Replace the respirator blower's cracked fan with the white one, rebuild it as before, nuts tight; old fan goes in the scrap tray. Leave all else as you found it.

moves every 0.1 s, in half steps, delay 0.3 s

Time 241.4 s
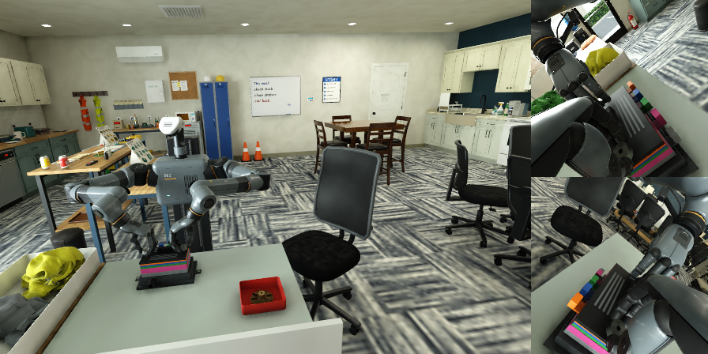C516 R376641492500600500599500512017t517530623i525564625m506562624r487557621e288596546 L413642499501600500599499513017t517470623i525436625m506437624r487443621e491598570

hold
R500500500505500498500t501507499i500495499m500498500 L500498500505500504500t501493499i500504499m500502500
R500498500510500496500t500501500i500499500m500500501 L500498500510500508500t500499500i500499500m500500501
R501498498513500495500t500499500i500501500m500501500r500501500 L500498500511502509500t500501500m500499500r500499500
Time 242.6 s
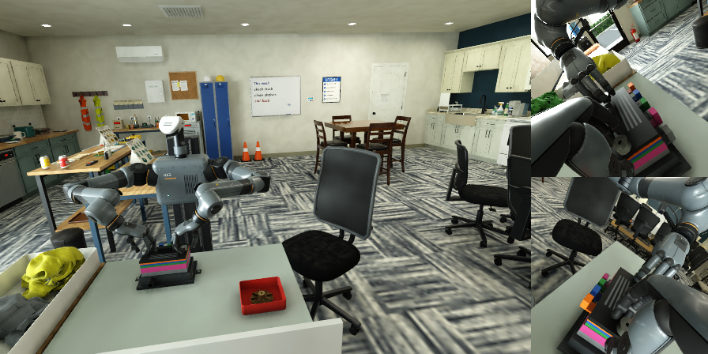C516 R372641496505600508599494512032t517525623i525569625m506578627r486563621e284596549 L416643498493599508599506512033t516475623i526422626m506430624r486437621e490600569

R501512455m500491499 L506516576e546494547
R509506426503496503500m500488500r499510500e558512453 L491510589m500496502
R507512421m500489500r499506501e560502455 L478516601i500504500m500500502r500503500
R497498518500500500500i499490501m500495501r500502502e487500510 L511494474494498498500t500503500i499511500m500503501r500499500
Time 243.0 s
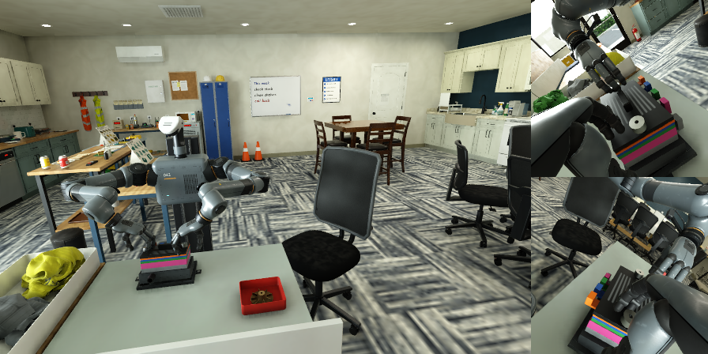C516 R368641497506599509599493512056t517513623i527581624m506591623r484583620e284597550 L421642497493600505599506514055t516487623i527416625m506413623r484417621e494599573

R495490550t500500501i499489501m500499502r501495502 L521482429493494501500i500501500m500506500
Ri499490500m500501501r501491501 L512490470i500499500m500510499
Ri500497500m500496500r501492500 Li499506500m500508499
Rm500495500 Li500505500
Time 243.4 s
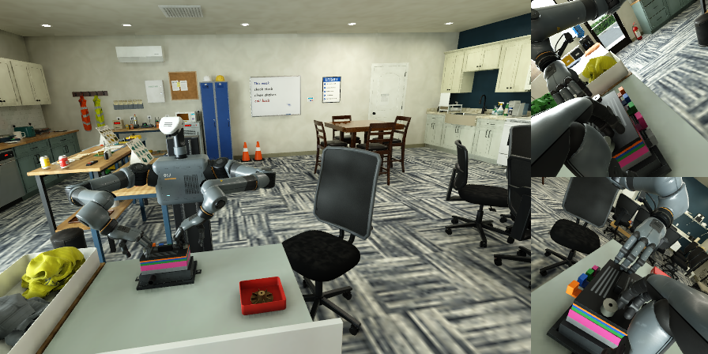C516 R370640490507599508599492513054t517513623i527587625m506579623r483591620e287598547 L420642504493600504599507516059t516488623i527418625m506407625r484415621e496599576

Rm500495500r500498500 Li500505500m500506500
Rm500495500 Li499506500m500506500
R494502500i500498499m500494499 L503502497t501498500i500502500m500502500r500502500
R496496498m500493499 L505496498501500498500t501495500i500504500m500502500r500504500
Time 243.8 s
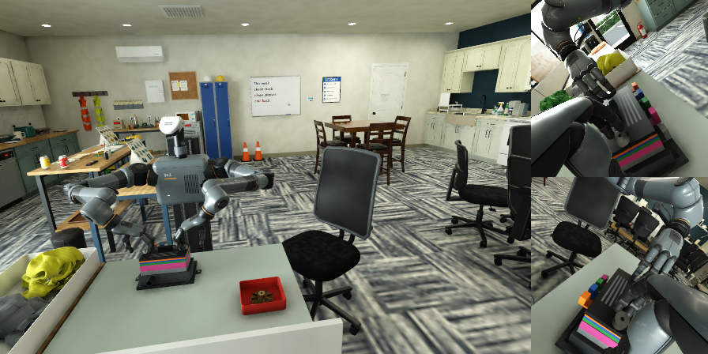C516 R370639493507599508599492514053t517513624i527580625m506584625r484582621e286597548 L421640500492600503598508517059t516490623i527414625m506414624r484417621e495598575

R496490498 L503490497t501493500
R501492492501502503500m500492499 L492492492503502497500t500494500i500505500
R509498484500502504500i500500501 L481500488505506498500t500494500i500505500m500503500r500499500
R513504479502502505500i500501501 L476506484505506498500t500503500i500501500
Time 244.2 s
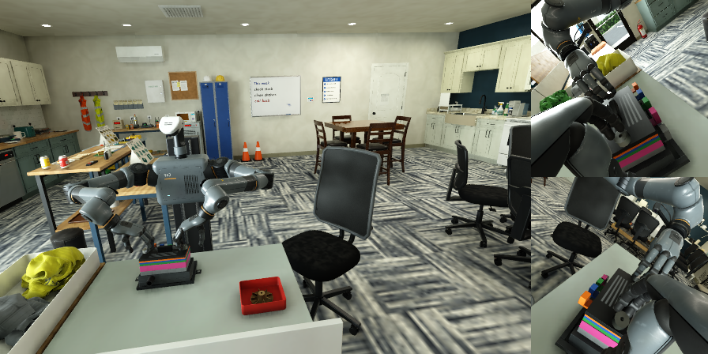C516 R370639493507599508599492514053t517513624i527580624m506584625r484581621e286597548 L421640500492600503598507516057t517488623i527414625m506415625r484418621e495598574

R512508481i500502500m500501500 L482510486505506498500t500505500
R508506490m500504501 L490508494
hold
Rm500503500
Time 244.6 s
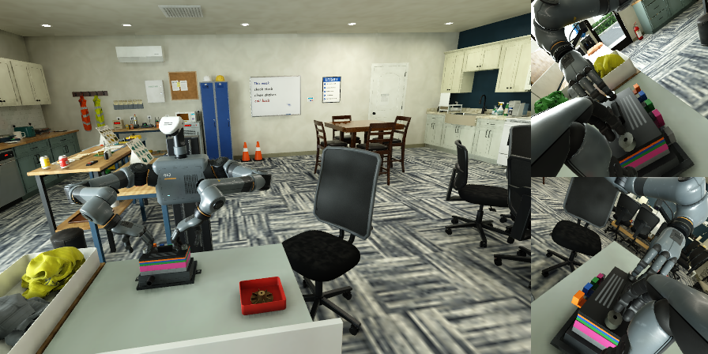C516 R371638490504599510599494513049t517513624i527580625m506576624r484581621e289597546 L418639497494600507599506514046t517482624i527420625m506418625r484419621e491599570

R502498501 L502498501
hold
hold
hold
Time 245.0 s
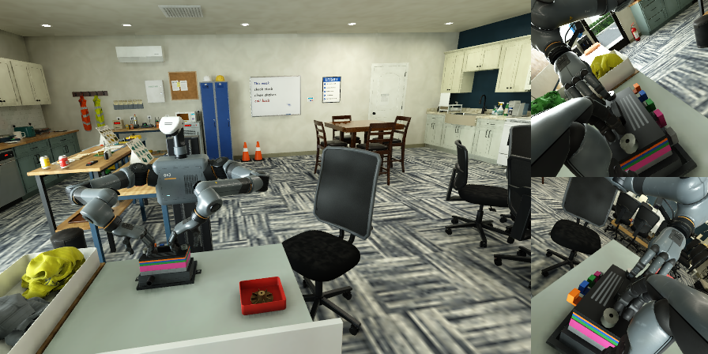C516 R372639489504599510599495512051t517513624i527581624m506580625r484581621e290598545 L416640497494600508599505512052t517487623i527420625m506419625r484419621e489599568

L501500498
hold
hold
hold
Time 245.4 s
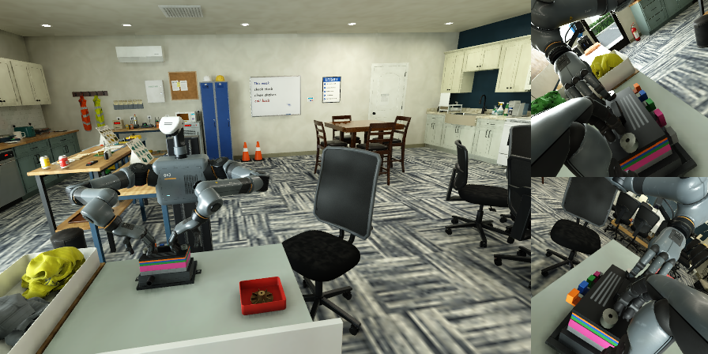C516 R373639489504599510599495512051t517513624i527581624m506581624r484581621e291598545 L417640496494600508599505512052t517487623i527419625m506419625r484419621e489599568

L496492490
R497500501 L490486472503500499500
L485490446504500500500
L483500426506500500500
L483506420508498501500
